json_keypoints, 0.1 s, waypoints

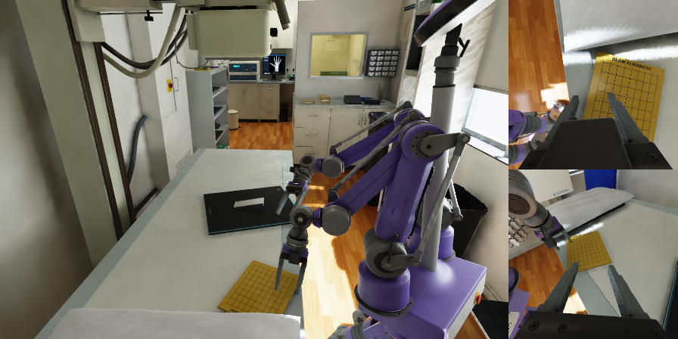R 325 217 183, -23 80 -55, 97 13 -21, 56. L 131 398 63, -11 34 -93, 75 64 15, 56. Camera -346 917 775, 71 -58 -39, -63 -77 -1
{"right": {"points": [352.7, 121.4, 249.0, 288.3, 212.4, 190.6, 361.9, 222.5, 174.6]}, "left": {"points": [143.3, 357.0, 175.5, 159.1, 422.3, 69.1, 102.2, 373.4, 57.7]}}

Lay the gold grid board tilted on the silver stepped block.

{"right": {"points": [349.3, 274.7, 196.8, 277.2, 347.3, 123.5, 349.7, 363.9, 107.9]}, "left": {"points": [143.8, 357.1, 175.4, 159.4, 422.4, 69.0, 102.8, 373.2, 57.5]}}
